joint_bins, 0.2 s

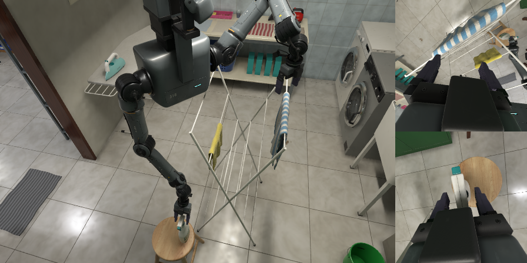R joints 4 8 -48 43 24 -39 78, 344 -240 696, 32 -33 -89, -72 -70 0, 62. L joints 2 134 12 125 -70 43 136, 348 387 1429, 0 0 -100, 0 -100 0, 94. Torso joints 659. Base. Camera 944 -405 2160, -59 31 -74, 51 86 -5

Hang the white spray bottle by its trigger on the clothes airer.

128 128 128 128 128 128 128 60 128 128 128 128 128 128 128 255 128 128 128 128
